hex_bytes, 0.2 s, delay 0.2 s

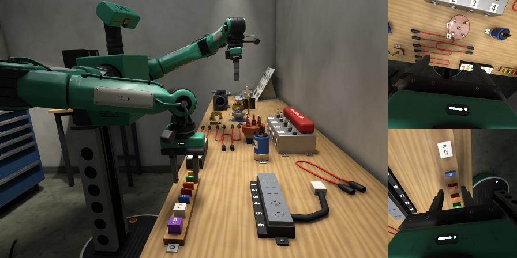R -42 304 635, 0 100 -1, -99 0 15, 44. L 182 80 1154, 0 100 0, -15 0 -99, 110. Base. Camera 377, -2 26 97, 100 7 0

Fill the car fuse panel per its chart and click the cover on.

8057FE80780080080098F800800800800800800000800800800
